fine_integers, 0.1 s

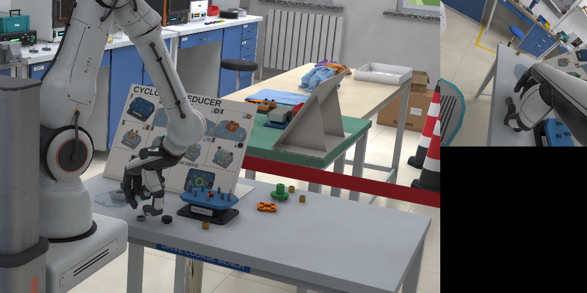R 407 -19 870, 0 0 -100, 43 90 0, 21, tips 23 37 154, 24 96 156, 8 62 105, -14 57 93, -31 56 84. Base. Camera -1169 -852 1565, 89 36 -27, 39 -92 7
40696,-1905,86959,-6883,-30610,-43,2089,2349,3684,15439,2383,9636,15634,850,6170,10494,-1403,5682,9343,-3062,5576,8416,0,0,0

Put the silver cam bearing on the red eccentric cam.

40646,-1949,86224,-6889,-30610,-47,2060,2334,3708,15440,2361,9617,15621,842,6175,10510,-1409,5735,9325,-3038,5593,8401,-8,7,0
